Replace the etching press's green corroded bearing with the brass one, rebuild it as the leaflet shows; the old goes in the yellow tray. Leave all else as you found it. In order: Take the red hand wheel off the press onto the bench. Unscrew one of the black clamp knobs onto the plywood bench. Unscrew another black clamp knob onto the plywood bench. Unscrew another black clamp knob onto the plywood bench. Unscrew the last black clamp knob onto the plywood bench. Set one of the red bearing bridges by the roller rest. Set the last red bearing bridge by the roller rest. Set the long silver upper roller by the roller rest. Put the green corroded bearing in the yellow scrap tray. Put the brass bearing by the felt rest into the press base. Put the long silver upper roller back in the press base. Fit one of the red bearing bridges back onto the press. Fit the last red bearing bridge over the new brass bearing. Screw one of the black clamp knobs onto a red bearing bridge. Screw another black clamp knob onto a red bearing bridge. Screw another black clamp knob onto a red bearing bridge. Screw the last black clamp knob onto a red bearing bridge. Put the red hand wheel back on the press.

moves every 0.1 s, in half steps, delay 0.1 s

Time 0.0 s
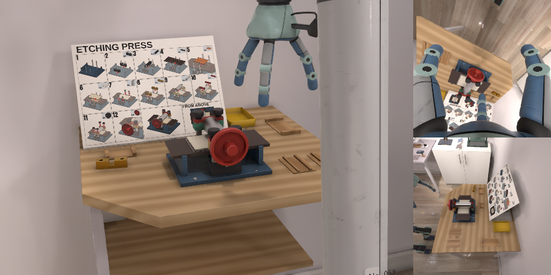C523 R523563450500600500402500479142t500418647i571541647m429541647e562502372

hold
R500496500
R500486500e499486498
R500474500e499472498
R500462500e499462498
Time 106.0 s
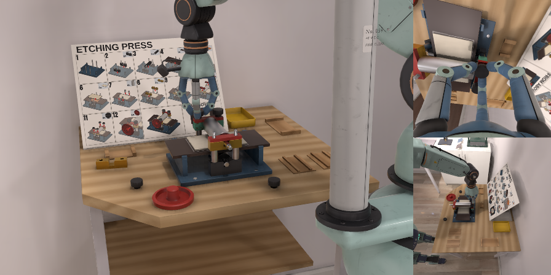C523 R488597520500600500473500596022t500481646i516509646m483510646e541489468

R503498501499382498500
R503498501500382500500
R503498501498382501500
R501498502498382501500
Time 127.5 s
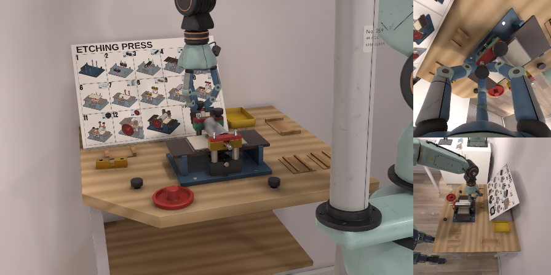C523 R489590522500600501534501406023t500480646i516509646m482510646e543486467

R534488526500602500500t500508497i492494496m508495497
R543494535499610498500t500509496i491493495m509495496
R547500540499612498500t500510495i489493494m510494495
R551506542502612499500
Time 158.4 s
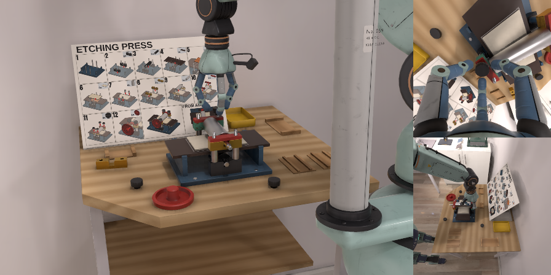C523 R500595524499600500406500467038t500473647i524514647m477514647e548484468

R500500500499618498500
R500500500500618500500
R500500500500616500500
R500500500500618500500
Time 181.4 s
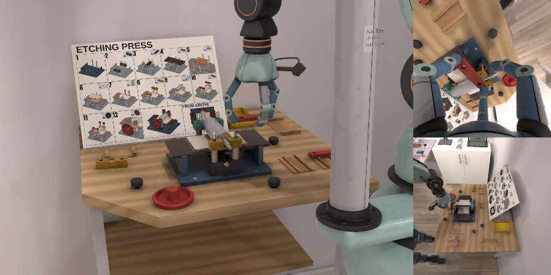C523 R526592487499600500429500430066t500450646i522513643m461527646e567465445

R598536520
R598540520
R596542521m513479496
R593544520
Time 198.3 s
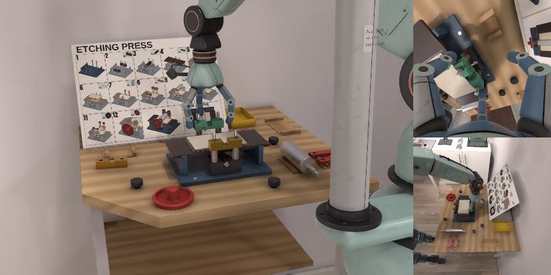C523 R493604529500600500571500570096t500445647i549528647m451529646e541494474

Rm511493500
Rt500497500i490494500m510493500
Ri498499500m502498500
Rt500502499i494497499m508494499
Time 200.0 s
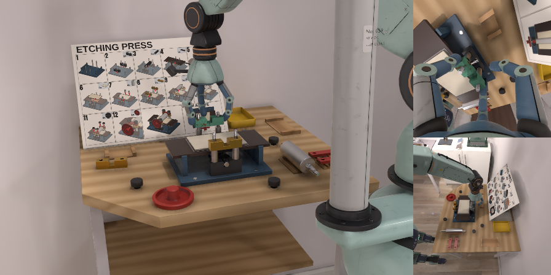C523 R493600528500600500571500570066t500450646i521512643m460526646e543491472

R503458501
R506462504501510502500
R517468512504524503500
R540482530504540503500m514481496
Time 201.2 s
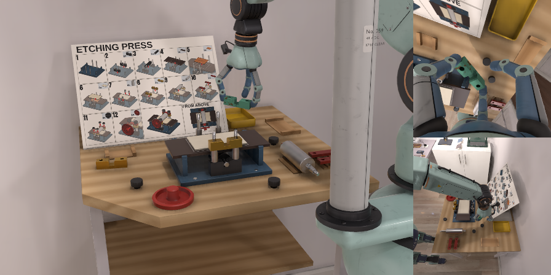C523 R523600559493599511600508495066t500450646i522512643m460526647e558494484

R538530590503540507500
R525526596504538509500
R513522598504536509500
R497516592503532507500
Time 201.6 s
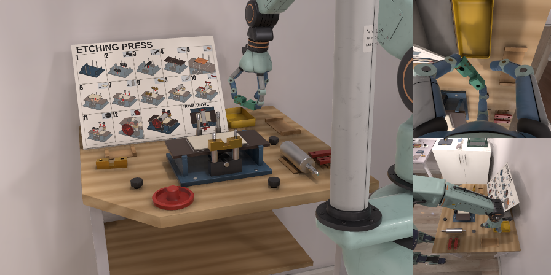C523 R529606580490598515593514466066t500450646i522512643m460526647e561510495

R484510583503526505500
R481504559503518505500
R486502535504510503500
R491498518503504501500
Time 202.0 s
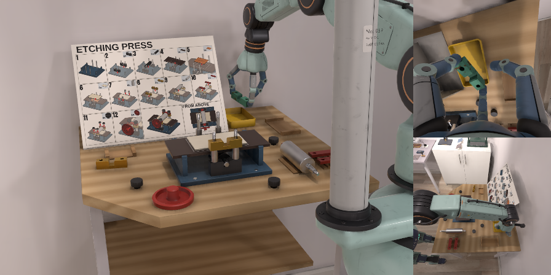C523 R526608593489598517586517453066t500450646i522512643m460526647e559529502

Rt501514498m512480496
hold
hold
R501512497501500502500
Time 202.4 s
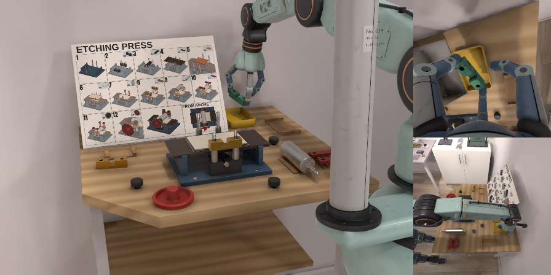C523 R525608595490598518586518452067t500449646i522512643m459525647e559530502

R500528496
R500542496500502500500
R498550496
R499542498
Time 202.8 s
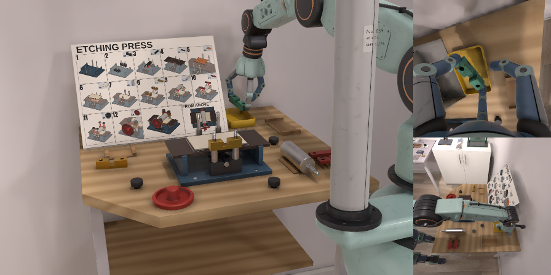C523 R525616594489598518585518451067t500449646i522512643m459525647e559533503

R502526499
R502512499
R500502500501500502500
hold
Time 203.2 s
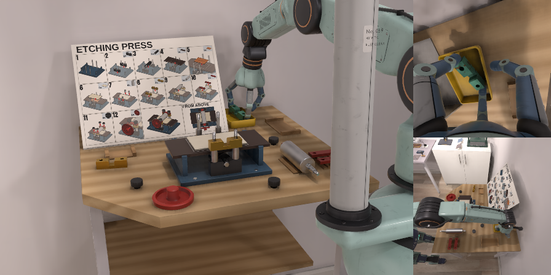C523 R526620594489598518585518451067t500449646i522512643m459525647e559534503

hold
R500500500t501511499m512489498
Rt500504500m503495500
Rt500499500i501501500m499500500
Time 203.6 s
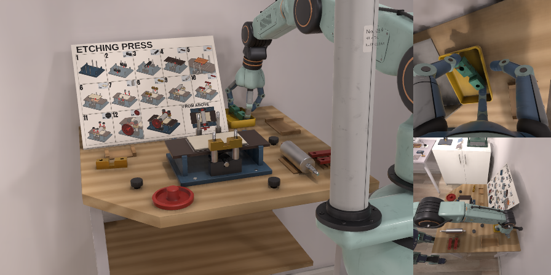C523 R525620594489598518585519451067t500449646i522512643m460526647e559534503

Rt500497500i503502500m497501500
Rt500495500i505503501m495501500
Rt500492500i520512503m492503500
Rt500497500i521512503m496501500
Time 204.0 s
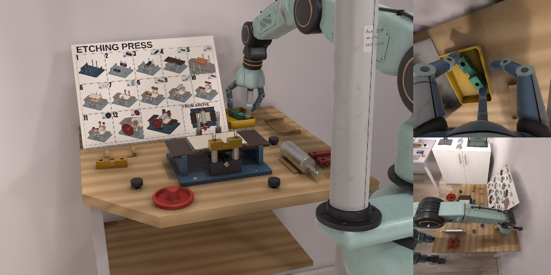C523 R525620594489598518585519451075t500445646i526514644m456527647e559534503

Rt500502500i517510502
Ri509505500
Ri504503500m500499500
hold
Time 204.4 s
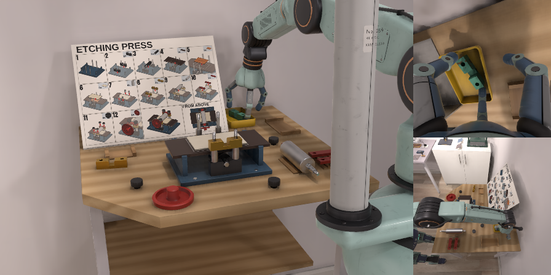C523 R525620594489598518585519451092t500445646i545526646m453528647e559534503

hold
R500486500
R500472500t500496500i505503500m497502500
R501456497
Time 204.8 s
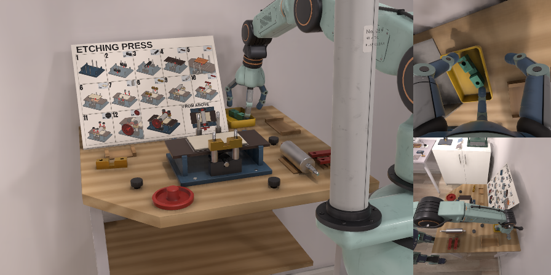C523 R525616594489598518585519451097t500443647i548528647m451528647e559532503

R503446492499498498500i504502500m497502500
R510432478501494497500
R513426463501490497500
R510418451501488497500
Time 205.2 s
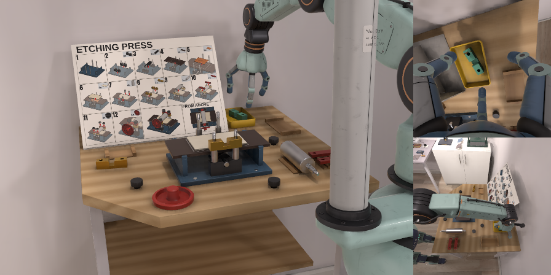C523 R527603589489598519587518455101t500441647i551529647m449529647e560517498

R502418444500486496500
R487422435502482495500
R472432427501478493500
R455448424501476493500
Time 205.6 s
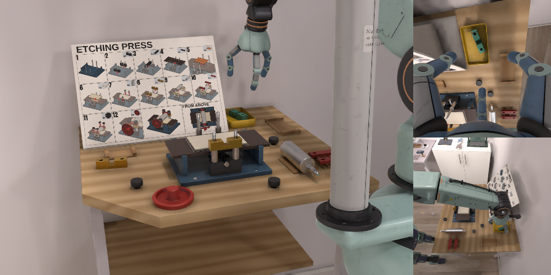C523 R525586575490598520593516468101t500441647i551529647m449529647e561496486

R442464423501476493500
R430478427501476493500
R423490430501478493500
R418502434499478494500
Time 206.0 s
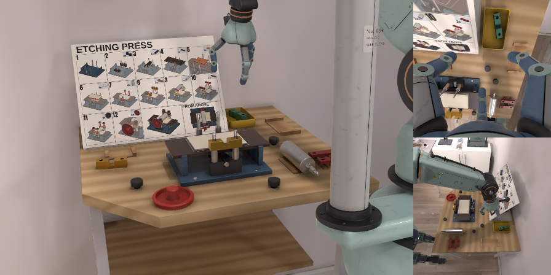C523 R508581557492598520599511487101t500441647i551529647m449529647e555487476

R418510437499478494500
R415516441502478495500
R415522445502478495500
R415526447502478495500
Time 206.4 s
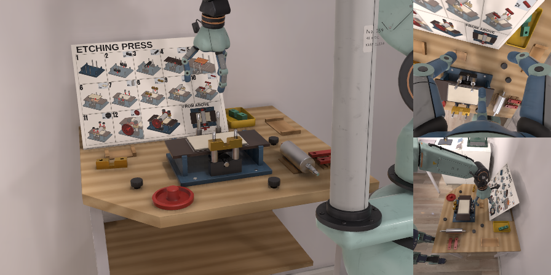C523 R489585544493598520600506504101t500441647i551529647m449529647e546488471

R414528448502480495500
R412530449500480496500
R415534451500480496500
R414538454502480495500
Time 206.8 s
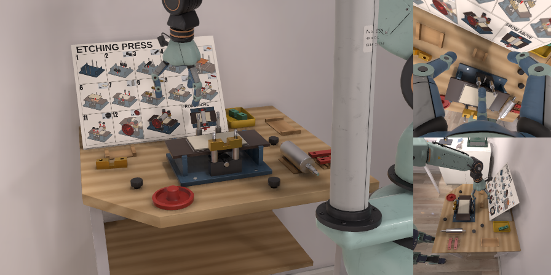C523 R472591534495598520598502518101t500441647i551529647m449529647e535494469

R415538456503480496500
R415538456503478496500
R413540457502478495500
R412544457502478495500
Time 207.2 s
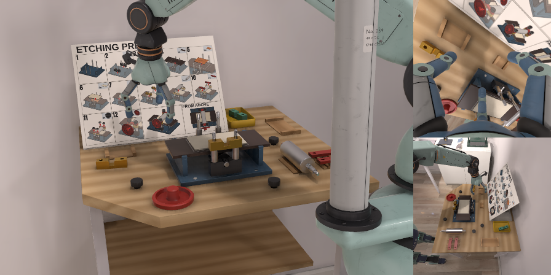C523 R451601523496598521593496536101t500441647i551529647m449529647e523506466

R415544460502476495500
R421542464502476495500
R429538467502474495500
R447528476502476495500
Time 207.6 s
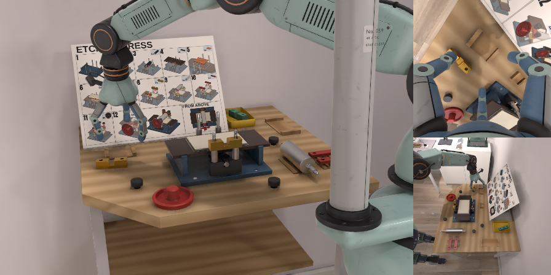C523 R436609516497598521586492551101t500441647i551529647m449529647e511523462

R467518487500482496500
R487510495499490498500
R497502499500496500500
hold
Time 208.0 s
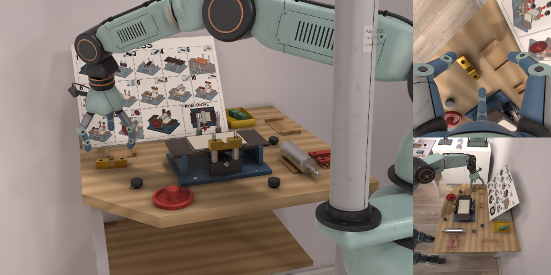C523 R432611514497598521581490558102t500441647i551529647m449529647e508530461

hold
R499512498
R501526497
R503538496
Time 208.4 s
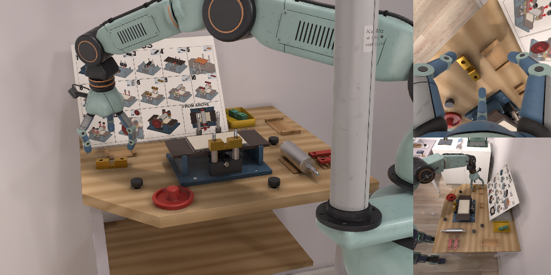C523 R432614514497598521581490558102t500441647i551529647m449529647e508531461

R503544496500502500500
R501536497
R500524500
R500512500
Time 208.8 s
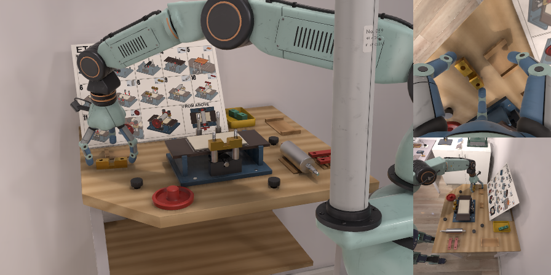C523 R432622513498598521581490557102t500441647i551529647m449529647e507534462

hold
hold
Rt500514500i490494500m510494500
hold
Ri490494500m510494500
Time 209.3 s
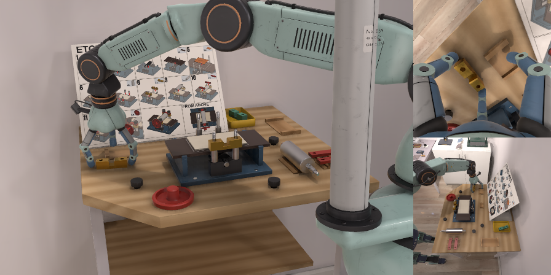C523 R432622513497598521581490557085t500451647i543525647m455527647e507535462

Rt500493500i490494500m499500500
Rt500503499i496498499m505495499
Rt500509499i492496499m511492499
Rt500515498i490494497m517490497
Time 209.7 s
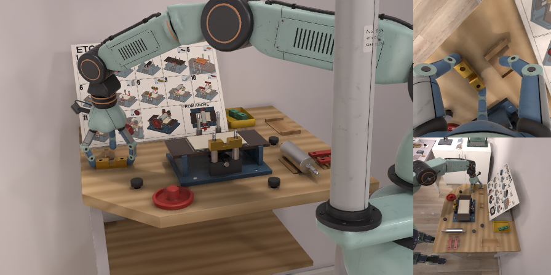C523 R432622513497598521581490557079t500450646i536521646m456526647e507535462

hold
Rt500516498i490494498m517485497
Rt500516498i494497499m515483497
Rm513482497
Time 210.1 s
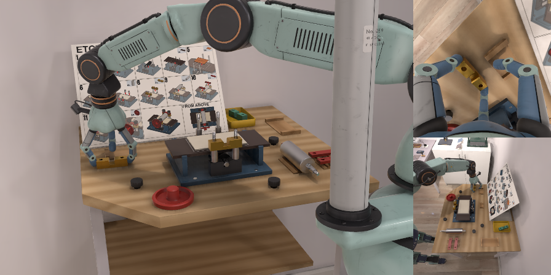C523 R432622513497598521581490557067t500452646i525514644m461529646e507535462

hold
hold
R503492496m513481497
R507480497
R521464501500498500500m512480497
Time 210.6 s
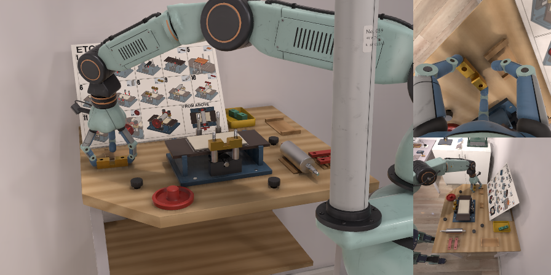C523 R433620513497598521581490557067t500452646i524514643m461529646e508532461

R539450508
R560440514500496500500
R575436518499494498500
R582436519499494498500
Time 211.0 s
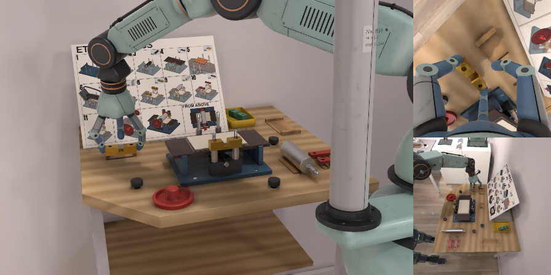C523 R445608516497598521579490560067t500452646i524514643m459528647e516512462

R584440520497494499500
R587444521497494499500
R589446520499494498500
R589450520499494498500m513480496
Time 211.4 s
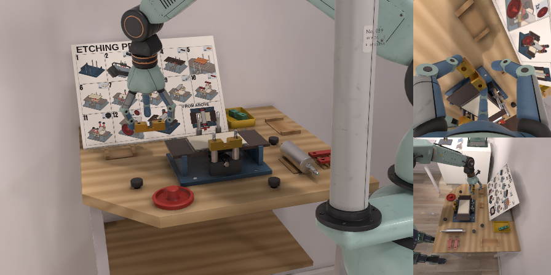C523 R461597520495598521577490563067t500452646i524514643m459528647e530494463

R590454522499494498500
R591460524499494498500
R591468524499494498500
R577486519499496498500
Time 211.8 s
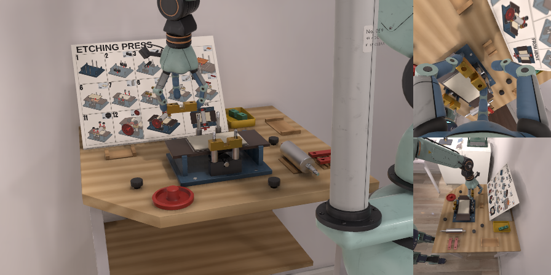C523 R483587525494598521573490568067t500452647i524514643m459528647e543483462

R561504513499496498500
R537516509
R518520505
R507514501m513480496
